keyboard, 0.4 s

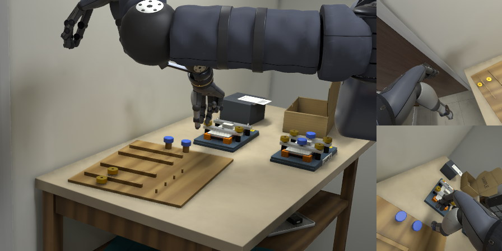R 65 488 1658, 0 100 0, 37 0 93, 36, tips 15 21 124, 23 72 125, 6 72 125, -10 40 66, -22 39 60. L -164 221 1255, 0 100 0, 95 0 -30, 96, tips 15 12 123, 21 -106 124, 4 -106 125, -13 -107 122, -28 -104 102. Base. Camera 578, 2 29 96, 100 -6 0

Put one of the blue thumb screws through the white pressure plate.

R> a30 f14 s20 q6
